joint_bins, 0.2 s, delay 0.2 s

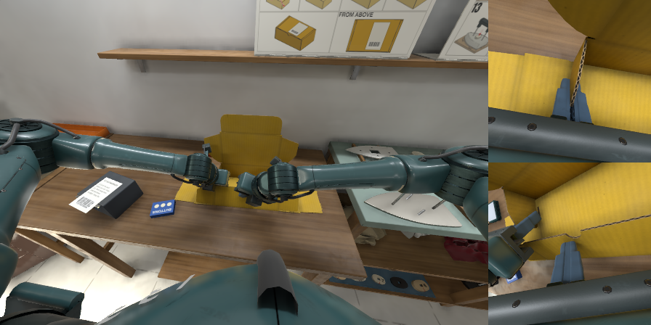R joints 84 23 -103 112 -130 52 -73, 429 59 51, 38 47 -80, 5 -87 -49, 0. L joints 88 43 -112 114 -136 62 -94, 497 161 18, 54 -2 -84, -3 -100 1, 2. Torso joints 292. Base. Head 8 42. Camera 108 10 477, 74 10 -67, 14 -99 0

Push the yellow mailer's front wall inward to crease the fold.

126 127 127 125 127 126 127 1 128 128 128 128 128 128 128 0 128 128 128 128 128 128
